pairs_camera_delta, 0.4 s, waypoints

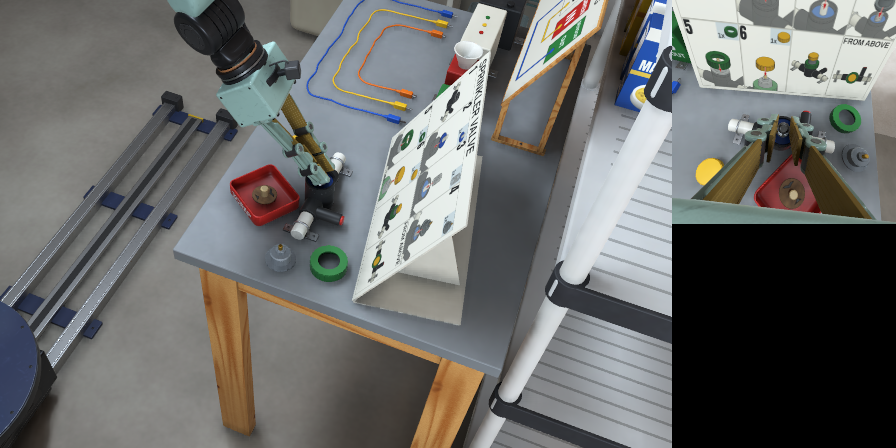R -32 -105 1357, 50 66 56, -28 74 -61, 21. Camera 1083, 6 -63 -78

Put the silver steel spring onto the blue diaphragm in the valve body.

rotation rx=+0.1 ry=-0.1 rz=+0.0 grip=+21
